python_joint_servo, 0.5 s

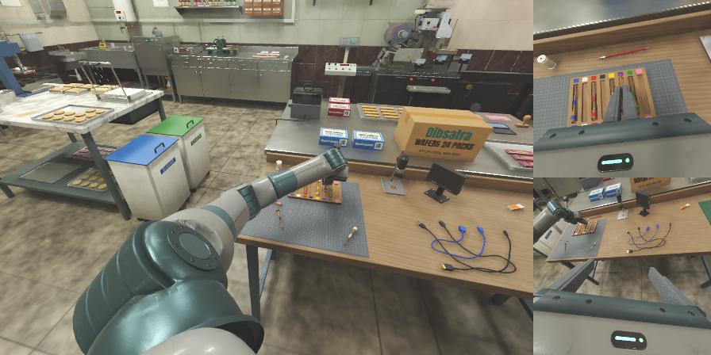R joints 59 39 -44 113 -103 70 24, 653 -76 275, 37 69 -62, 66 -66 -34, 128. L joints 41 46 -28 76 -158 77 54, 746 629 56, 44 44 -78, 71 -70 0, 5. Torso joints 720. Camera 103 76 659, 43 69 -58, 85 -53 0
right.servo_j([1.021, 0.682, -0.761, 1.972, -1.800, 1.215, 0.417])
right.gripper.move(0.128)
left.servo_j([0.709, 0.800, -0.482, 1.331, -2.760, 1.350, 0.946])
left.gripper.move(0.005)
torso.move(0.720)

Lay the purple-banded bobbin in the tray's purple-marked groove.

right.servo_j([1.020, 0.682, -0.761, 1.971, -1.801, 1.214, 0.416])
left.servo_j([0.719, 0.818, -0.559, 1.298, -2.736, 1.293, 0.991])
left.gripper.move(0.000)
